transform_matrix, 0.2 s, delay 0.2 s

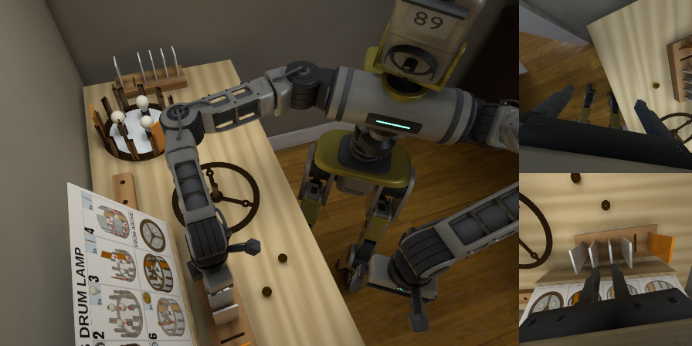R 490 -297 190, 0 0 -100, 74 67 0, 22. L 441 49 247, 0 0 -100, 0 -100 0, 110. Base. Camera 729 -157 969, -57 -13 -81, -27 96 4
right matrix: -0.669 0.743 -0.005 0.490 0.743 0.669 -0.001 -0.297 0.003 -0.004 -1.000 0.190; gripper: 0.022
left matrix: 1.000 0.000 0.001 0.441 0.000 -1.000 0.000 0.049 0.001 0.000 -1.000 0.247; gripper: 0.110
base: 0.000 0.000 0.000

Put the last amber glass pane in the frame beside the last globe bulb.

right matrix: -0.609 0.793 0.003 0.577 0.793 0.609 0.004 -0.228 0.001 0.004 -1.000 0.187
left matrix: 1.000 0.000 -0.001 0.441 0.000 -1.000 0.000 0.049 -0.001 0.000 -1.000 0.247
